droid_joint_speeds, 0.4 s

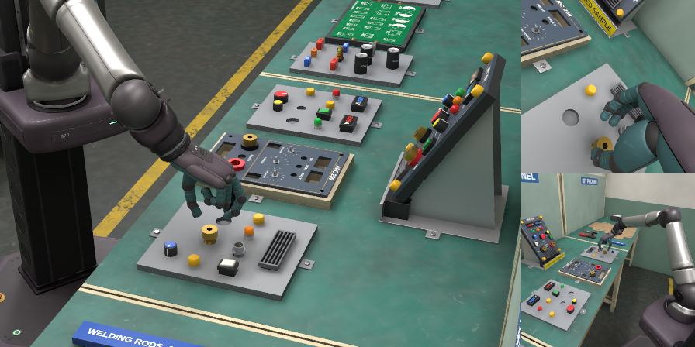R joints 17 44 15 66 27 56 -76, 678 23 64, 0 0 -100, 55 83 0, 37, tips 15 21 125, 23 72 125, 6 73 126, -10 40 66, -21 39 59. Torso joints 520. Base. Camera 1744 -600 870, -71 48 -51, 56 83 0

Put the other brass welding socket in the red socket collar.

[0.01, 0.09, 0.00, -0.14, -0.02, 0.10, -0.04, 0.62, 0.000, 0.000, 0.000, 0.000, 0.000, 0.000, 0.000, 0.000, 0.000, 0.000, 0.000, 0.000, 0.000, 0.000, 0.000, 0.000, 0.000, 0.000, 0.000]
